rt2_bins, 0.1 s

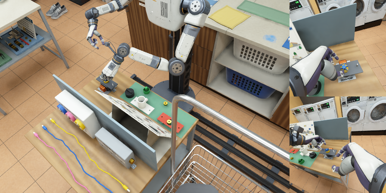R 433 -270 187, 0 74 -67, 100 0 0, 21, tips 15 22 124, 15 72 125, 6 43 75, -10 40 67, -21 39 60. L 564 -96 114, 8 -40 -91, -99 -15 -2, 28, tips 15 -16 124, 15 -75 125, 7 -43 70, -10 -41 61, -22 -40 55. Base. Camera 1074 786 1146, -41 -45 -79, -65 75 -8

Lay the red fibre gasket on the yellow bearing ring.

0 128 128 128 128 128 128 198 128 128 128 128 128 128 128 128 128 128 128 128 128 128 128 127 135 130 141 130 125 195 128 128 128 128 128 128 128 128 128 128 128 129 128 128 128 128 128 128
